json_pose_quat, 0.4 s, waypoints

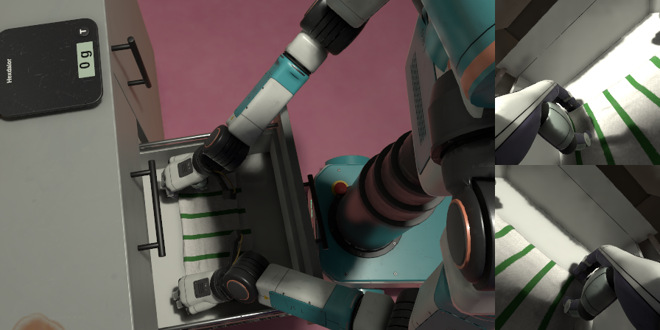R 451 -41 371, 0 0 -100, 99 16 0, 43, tips 15 18 122, 21 77 123, 4 75 123, -13 76 120, -29 78 107. L 414 182 369, 0 0 -100, -99 -17 0, 43, tips 15 -20 122, 20 -78 123, 3 -76 124, -13 -76 120, -29 -77 107. Camera 311 282 1497, 0 -32 -95, -100 1 0
{"right": {"position": [0.451, -0.041, 0.371], "rotation": [0.001, -0.647, -0.763, 0.001], "gripper": 0.043, "thumb": [0.015, 0.018, 0.122], "index": [0.021, 0.077, 0.123], "middle": [0.004, 0.075, 0.123], "ring": [-0.013, 0.076, 0.120], "little": [-0.029, 0.078, 0.107]}, "left": {"position": [0.414, 0.182, 0.369], "rotation": [0.002, 0.763, -0.646, 0.001], "gripper": 0.043, "thumb": [0.015, -0.020, 0.122], "index": [0.020, -0.078, 0.123], "middle": [0.003, -0.076, 0.124], "ring": [-0.013, -0.076, 0.120], "little": [-0.029, -0.077, 0.107]}}

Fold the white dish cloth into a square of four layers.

{"right": {"position": [0.467, -0.038, 0.388], "gripper": 0.048, "thumb": [0.015, 0.016, 0.122], "index": [0.021, 0.080, 0.123], "middle": [0.004, 0.079, 0.123], "ring": [-0.012, 0.079, 0.119], "little": [-0.028, 0.081, 0.107]}, "left": {"position": [0.431, 0.184, 0.386], "gripper": 0.049, "thumb": [0.015, -0.015, 0.122], "index": [0.020, -0.080, 0.123], "middle": [0.004, -0.079, 0.123], "ring": [-0.012, -0.080, 0.119], "little": [-0.028, -0.080, 0.107]}}
